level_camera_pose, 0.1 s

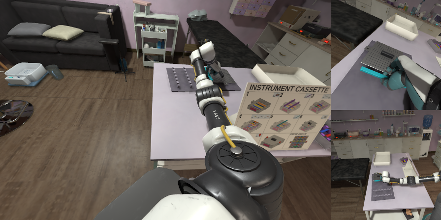R 358 431 708, -1 95 31, 100 0 3, 1, tips 15 35 124, 16 57 125, 6 44 69, -9 40 61, -21 40 55. Base. Head -40 45. Camera 475, 7 78 62, 100 -9 0
R589608427499595531600500503001t500500500i500500500m500500500r500500500l500500500 B500500500 E500500

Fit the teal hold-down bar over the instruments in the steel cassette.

R589595426499595531600500504000t500506498i500495498m500500497r500500498l500500498
